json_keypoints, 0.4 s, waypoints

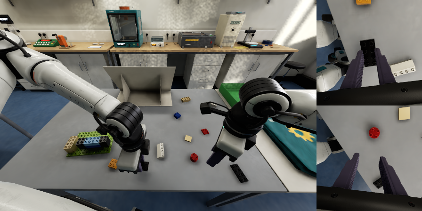R 361 -121 116, 1 0 -100, 93 -37 1, 45. L 282 133 62, 1 0 -100, 99 17 0, 25. Base. Head 16 41. Camera 151 23 496, 72 21 -66, 27 -96 0
{"right": {"points": [360.5, -121.0, 236.2, 331.2, -108.8, 116.0, 391.3, -133.0, 116.4]}, "left": {"points": [281.0, 133.8, 182.1, 303.8, 137.1, 62.2, 259.6, 129.6, 61.9]}, "base": [0.0, 0.0, 0.000], "head": [0.278, 0.720]}

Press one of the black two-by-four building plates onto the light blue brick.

{"right": {"points": [360.3, -120.7, 236.3, 331.1, -108.6, 116.1, 391.2, -132.8, 116.5]}, "left": {"points": [313.2, 286.2, 228.7, 322.3, 289.6, 108.7, 303.1, 283.3, 108.7]}, "base": [-0.2, 0.0, 0.000], "head": [0.277, 0.720]}
